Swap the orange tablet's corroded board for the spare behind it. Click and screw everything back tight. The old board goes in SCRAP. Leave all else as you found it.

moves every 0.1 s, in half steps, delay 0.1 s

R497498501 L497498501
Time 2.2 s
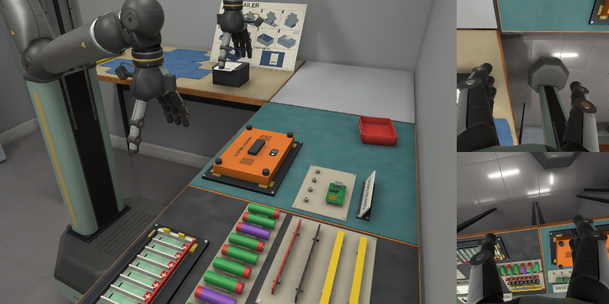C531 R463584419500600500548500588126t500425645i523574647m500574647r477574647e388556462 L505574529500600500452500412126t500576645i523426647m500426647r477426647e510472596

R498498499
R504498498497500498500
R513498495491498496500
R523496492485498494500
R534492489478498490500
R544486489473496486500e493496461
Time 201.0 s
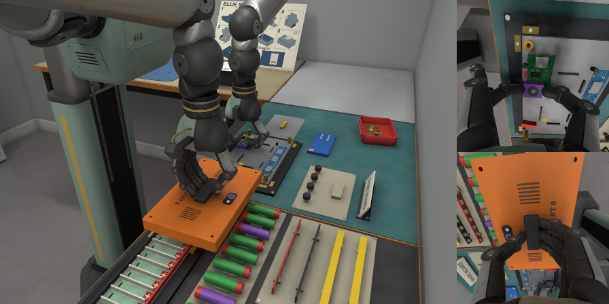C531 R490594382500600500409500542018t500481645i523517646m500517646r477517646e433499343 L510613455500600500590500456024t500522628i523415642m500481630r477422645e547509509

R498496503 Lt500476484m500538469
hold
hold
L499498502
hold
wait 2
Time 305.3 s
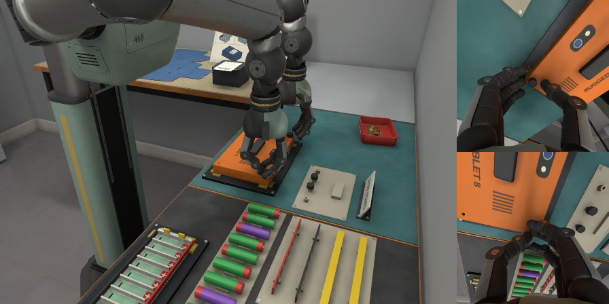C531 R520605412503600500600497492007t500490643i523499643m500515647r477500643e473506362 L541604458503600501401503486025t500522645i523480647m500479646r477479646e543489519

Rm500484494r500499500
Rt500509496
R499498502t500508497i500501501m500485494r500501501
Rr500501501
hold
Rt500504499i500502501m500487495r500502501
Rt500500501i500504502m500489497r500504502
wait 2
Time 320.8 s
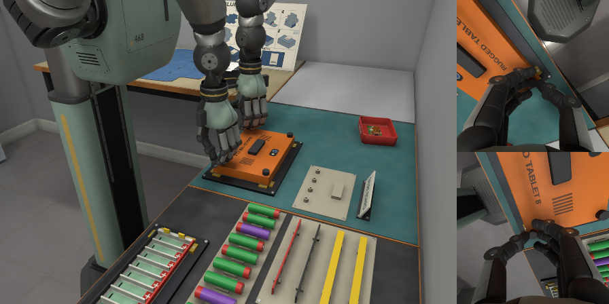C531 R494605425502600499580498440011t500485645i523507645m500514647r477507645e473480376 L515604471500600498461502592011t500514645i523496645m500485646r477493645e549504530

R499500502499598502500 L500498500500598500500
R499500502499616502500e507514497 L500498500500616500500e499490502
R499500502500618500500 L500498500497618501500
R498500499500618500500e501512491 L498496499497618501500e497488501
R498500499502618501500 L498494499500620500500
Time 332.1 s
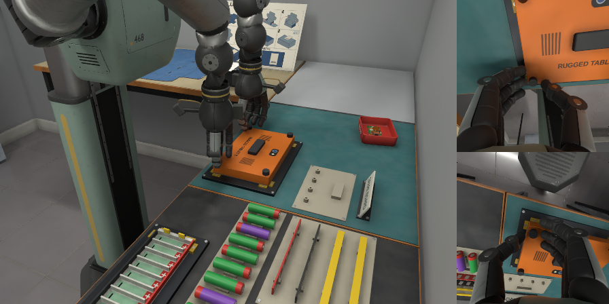C531 R494604425500600503497497600025t500478645i523520646m500520646r477520646e471494364 L515603470501600502451502413026t500523645i523480646m500479647r477480646e544490523

R499500502500382500500 L497500501503382499500
R499498502499384497500e505486513 L499500502503384499500
R499498502501384498500 L500498500500384500500
R497498501500382500500e507484515 L499498502501382498500e505512513
R497500501498382499500 L499498502501382498500
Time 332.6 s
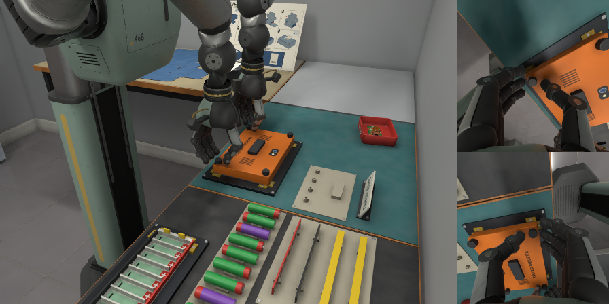C531 R494604425497600502409497542025t500478645i523520646m500520646r477520646e472491367 L515603470498600502557503418025t500523645i523480646m500480647r477480647e546495526

R499500502499384497500 L497500501501384498500
R499500502500384500500e506484516 L497500501500384500500e505514513
R497498501498384499500 L499498502501384498500
R498498503499382497500 L498498503501382498500
R496498502500382500500e501486513 L497500501500382500500e503514509
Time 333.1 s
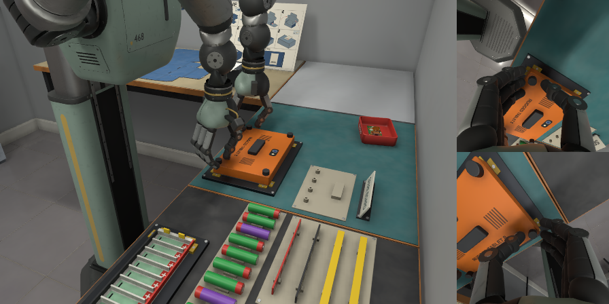C531 R494604425498600498422497437025t500478645i523520646m500520646r477520646e474486372 L515603471497600500599503515025t500523645i523480646m500480647r477480647e547499529

R497498501500382500500 L498498499500382500500
R499498502501382498500t500502500i500498500m500498500r500498500e498486511 L497498501503382499500t500498500i500502500m500503500r500502500
R498498499499382497500t500505500i500496500m500495500r500496500 L497498501503382499500t500495500i500505500m500506500r500505500
R498500499498382499500r500496500 L497500501500382500500t500495500e502510501
R497502501500382500500t500505500i500496500m500495500r500495500 L499502502500382500500t500495500i500505500m500506500r500505500
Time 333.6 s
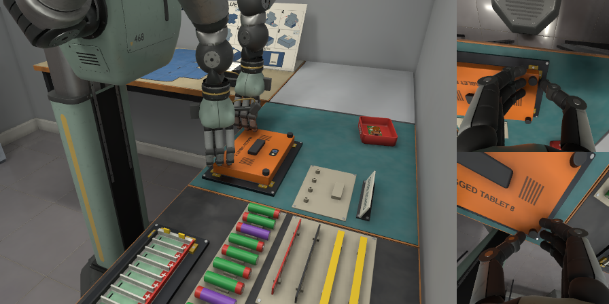C531 R494604425501600498523498403022t500479645i523518646m500519646r477519646e473482375 L515603471499600498529502596021t500521645i523481647m500482647r477482647e548502530

R497502501500398500500t500505500i500496500m500495500r500495500 L499502502501398498500t500495500i500505500m500506500r500505500
R497502501500444500500t500505500i500496500m500495500r500495500e499494504 L497502501501444498500t500495500i500505500m500503500r500505500
R497500501500482500500t500499500i500496500m500501500r500495500 L497500501500482500500t500499500i500505500m500500499r500505500
Rt500499500i500496500m500501500r500495500 Lt500501500i500505500r500505500
Ri500496500r500495500 L497500501i500505500r500505500
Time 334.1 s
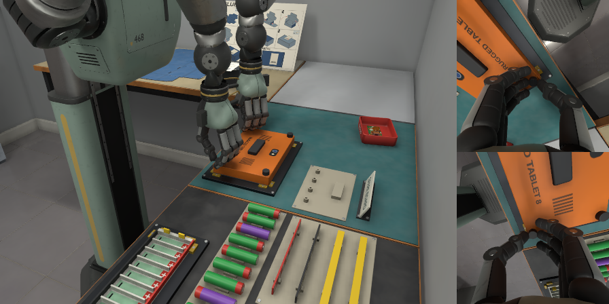C531 R494605425502600499581498441013t500484645i523513646m500515647r477512646e473480376 L515604471500600498460502592013t500516645i523489647m500486647r477489647e549504530

Ri500496500r500495500 Li500505500r500505500
Ri500496500r500495500 Lt500497499i500500499r500500499
Ri500496500 Lt500493498i500501499m500503499r500501499
R499500502500502500500t500502500i500500499m500498500r500499500 L499498502500502500500t500490496i500502498m500505498r500502498
R499500502500518500500t500506498i500499499m500496499r500499499 L499498502500518500500t500490496i500503499m500506498r500503499
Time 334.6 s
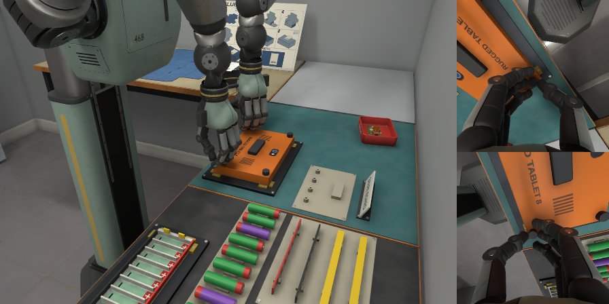C531 R494605425501600499581498441015t500483645i523507646m500516647r477505647e473480376 L515604471500600498460502592013t500516645i523493646m500485647r477494646e549504530

R497498501500560500500t500509497i500498499m500494498r500497498 L498498499498560499500m500507498e497492498
R498498499500598500500t500510496i500497499m500493498r500496498 L498498499498598499500
R500498500500614500500i500497499 L498498499499614502500
R500498500500616500500e503512495 L498498499499616502500e497490501
R498498499500616500500m500492497 L498498499500618500500r500501500
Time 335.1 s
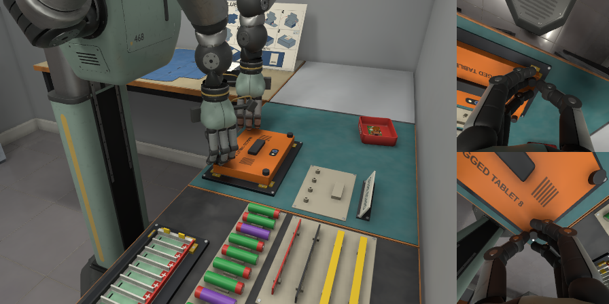C531 R494605426500600498530498405011t500486644i523504645m500515647r477501645e474483375 L515604471499600498523503597011t500514644i523496645m500485647r477496645e549503531

R498498499500616500500t500508497 L498498499498616499500m500508498
R499498497500618500500e501514488 L498498499499618502500i500501500e495488494
R498498499500618500500 L498498499500618500500m500508497
R497498498500618500500 L497498501498618499500t500493498m500509497
R497498498502618501500e496514485 L497498501499618502500e492486490
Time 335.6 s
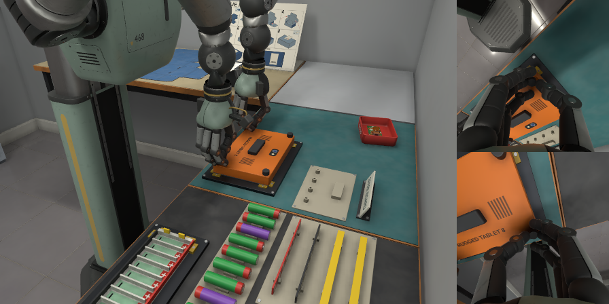C531 R494605426498600498427497431011t500486644i523504645m500515647r477501645e474487372 L515604471497600500597503522011t500513644i523497645m500485647r477497645e548499529

R497498498501618503500 L497498501500618500500
R497498498499618502500 L497498501498618499500
R496498499500618500500e494516484 L497498501499616502500e494486488
R496498499500618500500 L496500502500616500500
R496498499502616501500i500499500e491514484 L498500503498618499500
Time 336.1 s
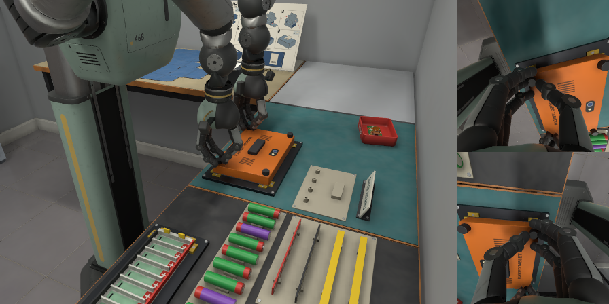C531 R494605425498600501407497536011t500486645i523504645m500515647r477501645e473491368 L515604470497600502562503422011t500513645i523497645m500485647r477497645e546495526

R496498499502616501500 L499498502499618502500
R496498502502616501500 L499498502500616500500e494484488
R496498502499618502500 L501500503498616499500
R496498502499618502500e499510494 L501498503497618501500e493484495
R498498503502618501500 L501498503497618501500
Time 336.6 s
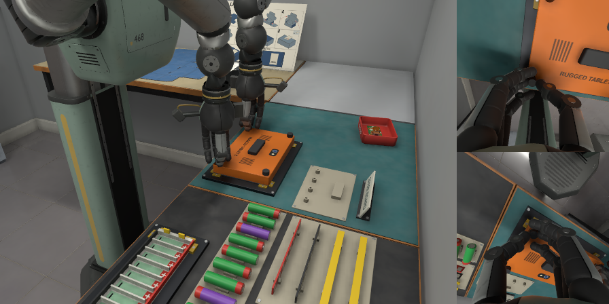C531 R494605425500600503492497600011t500487644i523503645m500515647r477501645e471495364 L515604470501600503457503410011t500514645i523497645m500485647r477497645e544491522

R498498503502618501500e497510493 L501498503498618499500
R499498502500618500500 L502498501498618499500t500491497i500501500m500509497r500501500
R499498502500616500500e504506501 L502500501499618502500e494488501
R499498502500602500500t500505498m500494498 L502500501499602502500t500494498m500506498
R501498503500558500500t500501500m500499500 L502498501498558499500t500499500i500499500m500501500r500499500
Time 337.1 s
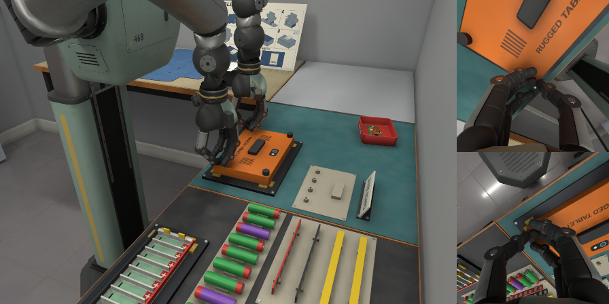C531 R493605425502600502586498552011t500487644i523503645m500515647r477501645e471497363 L515604471502600501400502499011t500514645i523497645m500486647r477498645e542487522

R502498501500516500500t500499500m500501500r500501500 Lt500501500m500499500
R500498500i500501500 Li500498500r500498500
Rt500500499i500502500m500501500r500502500 L500500500t500501499i500498500m500499499r500498500
Rt500499499m500502500r500502500 Li500498500m500498500r500498500
Rt500497499i500505500m500504499r500504500 Lt500503499i500496500m500496500r500496500
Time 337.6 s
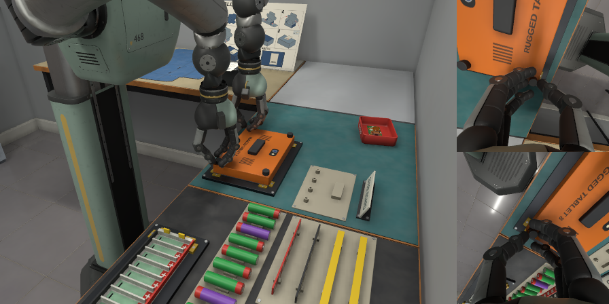C531 R494605425502600501596498528015t500484645i523503645m500517647r477502645e471498363 L515604471502600500403502525014t500516646i523496645m500485647r477496645e542487522

Rt500492500i500512501m500507500r500512501 Lt500507500i500489501m500493500r500489501
R499496502500474500500t500492501i500514502r500516502 L497498501500474500500t500509500i500486502r500486502
R499494502500426500500t500495501i500511502m500502500e496492499 L497494501500426500500t500505500m500497500r500488502
R497496501498394499500t500499500i500507501m500499500r500508501 L498494499501394498500t500501500i500493501m500500499r500493501
R497498501498384499500e496490502 L500496500503384499500m500502500e504510498
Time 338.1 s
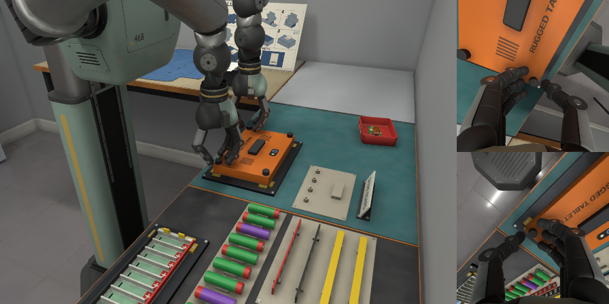C531 R494604425502600502586498552028t500477645i523517646m500523647r477516646e471497363 L515604471502600500400502499028t500524645i523483646m500478647r477483646e543487522

R499498502500382500500m500498500r500502500 L499500502500382500500t500498500m500501500r500498500
R499498502500382500500e499488504 L497498501501382498500
R499498502498382499500 L497498501501382498500t500499500
R499498502499382497500 L499500502501382498500e507512505
R499500502500382500500 L500500500500382500500
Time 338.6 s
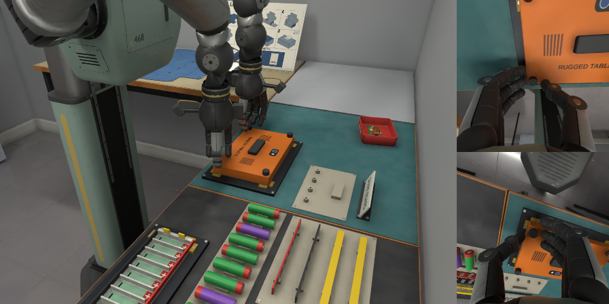C531 R494604425499600502491498600025t500478645i523520647m500521647r477520646e471494365 L515603471501600503457503410026t500522645i523480647m500479647r477480647e544491523

R500500500500382500500e505486513 L500498500500382500500
R500498500498384499500 L499498502501384498500
R499498502498382499500 L499498502501384498500e506514509
R496498502500382500500 L499500502501382498500
R499498502501382498500e504484515 L499500502500382500500e505516513
